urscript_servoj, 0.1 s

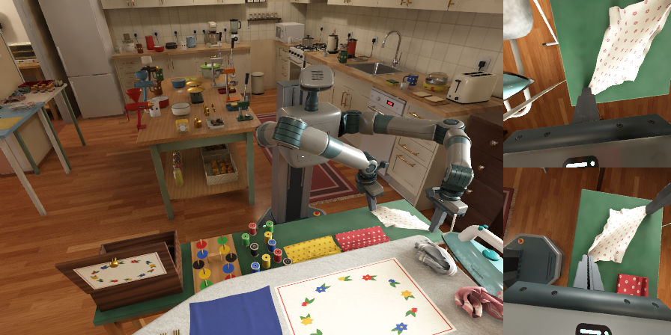R joints 119 11 -119 111 -68 40 0, 502 92 834, 1 35 -94, 100 -5 -1, 2. L joints 100 39 -100 88 98 -86 -45, 672 255 813, 0 -1 -100, -100 4 0, 0. Torso joints 524. Base. Camera 1226 -654 1633, -81 23 -54, 29 96 -3
servoj([2.0789, 0.1975, -2.0769, 1.9432, -1.1821, 0.7012, -0.0084]) # right
rq_move(251) # right
servoj([1.7392, 0.6814, -1.7516, 1.5310, 1.7111, -1.4963, -0.7811]) # left
rq_move(255) # left
set_torso([0.524])
set_base([0.000, 0.000, 0.0000])

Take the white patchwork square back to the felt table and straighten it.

servoj([2.0702, 0.1873, -2.0826, 1.9375, -1.1920, 0.6933, -0.0017]) # right
rq_move(254) # right
servoj([1.7374, 0.6853, -1.7519, 1.5177, 1.7054, -1.4959, -0.7970]) # left
set_base([0.000, 0.000, 0.0002])
